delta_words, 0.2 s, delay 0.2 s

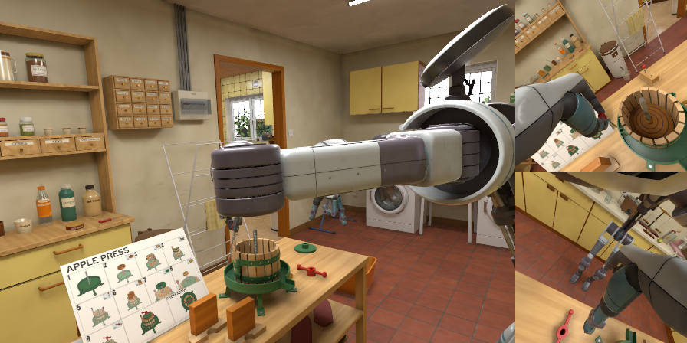R 259 371 1237, 0 100 0, 74 0 -67, 85, tips 22 -14 152, 22 130 153, 8 54 93. L -101 331 1078, 1 100 3, 66 2 -75, 1, tips 22 -43 153, 24 -74 155, 9 -56 79. Camera 628, -1 14 99, 100 5 0

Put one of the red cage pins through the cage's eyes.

R up 1 away 1 close 1t500500500i500500500m500500500 L left 1 down 14 near 7 ccw 1 close 1t502487496i502512496m500501501
